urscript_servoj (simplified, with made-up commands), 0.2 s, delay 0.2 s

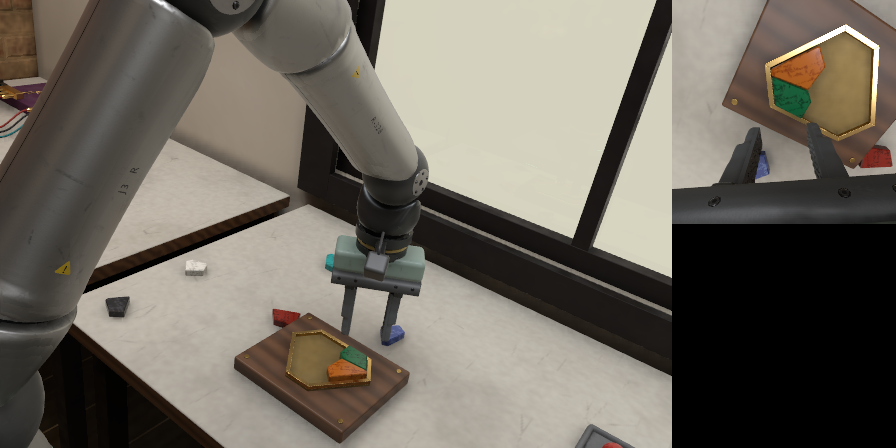R joints 27 22 19 112 -10 47 -35, 493 -85 64, 0 0 -100, -55 83 0, 42. Torso joints 437. Camera -86 -412 544, 73 51 -45, 62 -78 13
servoj([0.4659, 0.3906, 0.3383, 1.9560, -0.1773, 0.8243, -0.6160])
rq_move(157)
set_torso([0.437])

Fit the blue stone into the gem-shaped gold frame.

servoj([0.3001, 0.5287, 0.1929, 1.7501, -0.1281, 0.8791, -0.0594])
